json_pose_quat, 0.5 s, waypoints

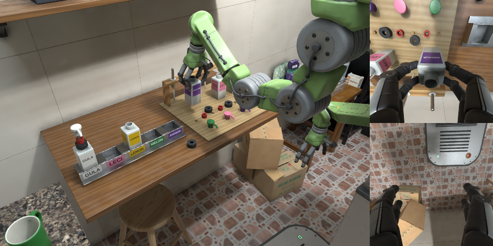R 251 -188 713, 0 0 -100, 0 100 0, 126, tips 18 -74 147, 18 74 147, -18 74 147, -18 -74 147. L 603 228 1073, 21 1 -98, -8 100 0, 45, tips 18 30 146, 18 -31 146, -18 -31 146, -18 31 146. Base. Camera -244 773 1584, 70 -41 -58, -53 -85 -3
{"right": {"position": [0.251, -0.188, 0.713], "rotation": [0.001, 0.000, -1.000, 0.000], "gripper": 0.126, "thumb": [0.018, -0.074, 0.147], "index": [0.018, 0.074, 0.147], "middle": [-0.018, 0.074, 0.147], "ring": [-0.018, -0.074, 0.147]}, "left": {"position": [0.603, 0.228, 1.073], "rotation": [0.105, -0.042, 0.994, 0.003], "gripper": 0.045, "thumb": [0.018, 0.030, 0.146], "index": [0.018, -0.031, 0.146], "middle": [-0.018, -0.031, 0.146], "ring": [-0.018, 0.031, 0.146]}, "base": [0.000, 0.000, 0.000]}

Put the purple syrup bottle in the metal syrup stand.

{"right": {"position": [0.251, -0.187, 0.713], "rotation": [0.000, 0.000, -1.000, 0.000]}, "left": {"position": [0.536, 0.366, 1.069], "rotation": [0.102, -0.042, 0.994, 0.005], "gripper": 0.030, "thumb": [0.018, 0.003, 0.136], "index": [0.018, 0.009, 0.130], "middle": [-0.018, 0.008, 0.130], "ring": [-0.018, -0.008, 0.130]}}
